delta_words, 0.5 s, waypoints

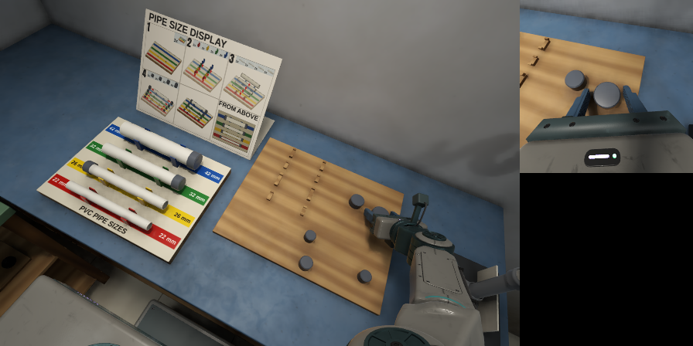R 391 661 321, 6 71 70, 100 0 -9, 61. Base. Camera 1493, 8 83 55, 100 -9 0

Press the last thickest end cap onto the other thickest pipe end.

R down 2 tipaway 0 close 40 B500500500
